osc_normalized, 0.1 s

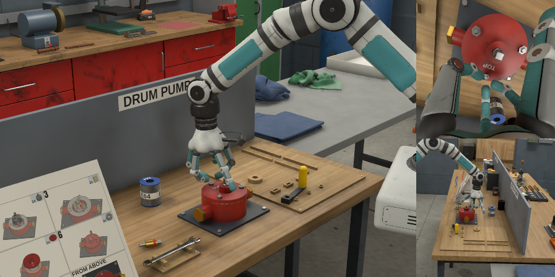R 633 15 929, -9 1 -100, 81 59 -6, 20, tips 0 -18 133, 112 -36 130, 11 15 133, -10 15 132, -110 -35 132. Base. Camera -1 1384 1613, 40 -85 -35, -91 -42 -1

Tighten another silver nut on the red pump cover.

[-0.003, -0.002, 0.016, 0.011, -0.013, 0.002, 0.75, 0.000, 0.000, 0.000, 0.000, 0.000, 0.000, 0.000, 0.000, 0.000, 0.000, 0.000, 0.000, 0.000, 0.000, 0.000, 0.000, 0.000, 0.000]
